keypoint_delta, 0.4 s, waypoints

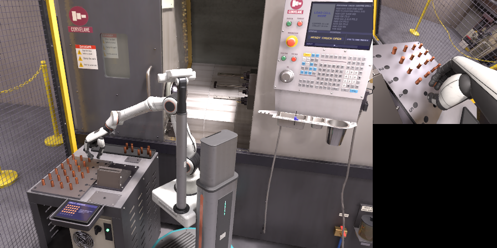R -567 916 1587, -8 100 0, -99 -8 -13, 17, tips 21 47 176, 34 86 178, 9 86 178, -14 58 87, -31 55 80. Base. Camera 1863, 0 40 92, 100 -1 0

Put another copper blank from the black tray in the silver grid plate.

R588499628505501496495500513t500500500i500500500m500499500r500500507l501501505 B500500500
